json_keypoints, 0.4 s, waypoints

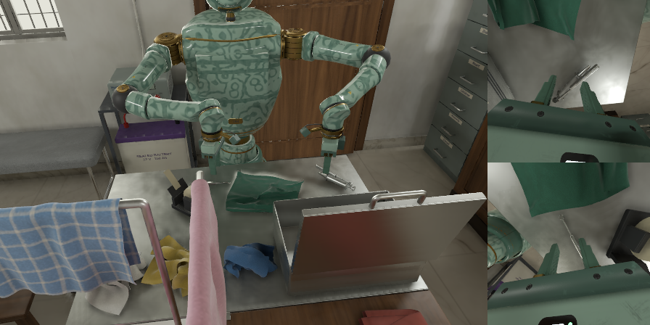R 451 -72 74, 0 0 -100, 97 -24 0, 38. L 479 308 83, 0 0 -100, -96 29 0, 47. Base. Camera 1381 25 769, -81 0 -59, 3 100 -3
{"right": {"points": [451.3, -71.9, 193.5, 423.2, -64.9, 73.5, 479.8, -78.9, 73.5]}, "left": {"points": [478.8, 307.6, 203.4, 447.2, 317.4, 83.3, 511.5, 298.0, 83.5]}, "base": [0.0, 0.0, 0.000]}

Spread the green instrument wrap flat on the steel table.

{"right": {"points": [448.6, -47.3, 202.5, 419.7, -35.3, 82.3, 479.1, -60.2, 82.7]}, "left": {"points": [477.8, 280.5, 209.1, 444.7, 281.8, 88.9, 511.8, 280.3, 89.2]}}
